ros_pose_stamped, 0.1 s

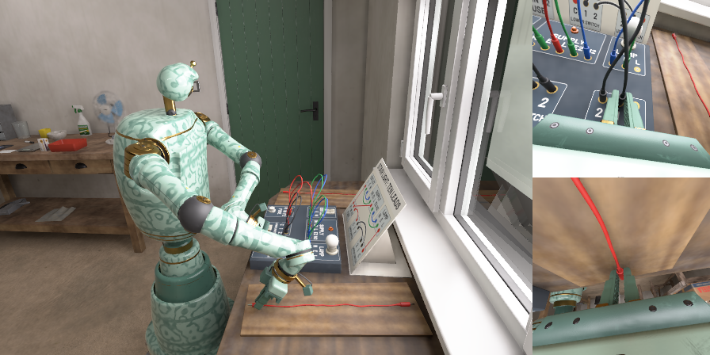R 437 -390 26, -57 -5 -82, 9 -100 -1, 10. L 477 -150 64, 82 0 -57, 0 -100 0, 11. Base. Camera 623 -1115 717, -17 91 -37, 98 16 -7
right_pose: {position: {x: 0.4367, y: -0.3904, z: 0.0259}, orientation: {x: 0.953, y: 0.044, z: -0.300, w: 0.011}}
right_gripper: {position: 0.0103}
left_pose: {position: {x: 0.4773, y: -0.1503, z: 0.0639}, orientation: {x: -0.887, y: -0.001, z: -0.462, w: 0.001}}
left_gripper: {position: 0.0108}
base: {forward: 0.0000, left: 0.0000, turn_left: 0.000}

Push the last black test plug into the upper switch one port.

right_pose: {position: {x: 0.4377, y: -0.3908, z: 0.0252}, orientation: {x: 0.953, y: 0.044, z: -0.301, w: 0.011}}
right_gripper: {position: 0.0000}
left_pose: {position: {x: 0.4772, y: -0.1497, z: 0.0547}, orientation: {x: -0.891, y: -0.001, z: -0.453, w: 0.002}}
left_gripper: {position: 0.0000}
